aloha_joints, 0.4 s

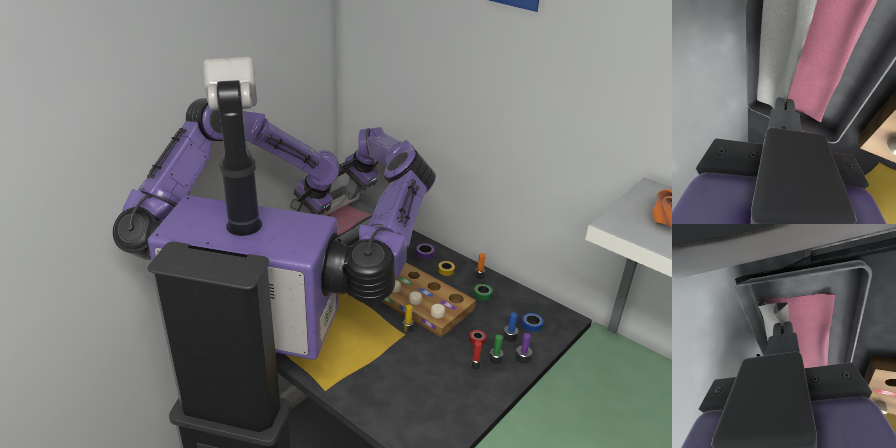R joints 104 9 51 52 122 62 -142, 678 -46 77, 18 33 -93, -45 -81 -37, 2. L joints 132 -12 35 87 -30 -69 54, 519 41 78, 18 33 -93, -44 -81 -38, 2. Torso joints 688. Base. Camera -969 -491 1159, 79 24 -57, 28 -96 -2
[2.300, -0.215, 0.608, 1.520, -0.517, -1.211, 0.945, 0.02, 1.822, 0.155, 0.887, 0.911, 2.124, 1.088, -2.473, 0.02, 0.688, 0.000, 0.000, 0.000]

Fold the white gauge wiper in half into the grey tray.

[2.243, -0.245, 0.623, 1.496, -0.529, -1.186, 0.973, 0.00, 1.818, 0.197, 0.860, 0.982, 2.101, 1.056, -2.449, 0.00, 0.688, 0.000, 0.000, 0.000]
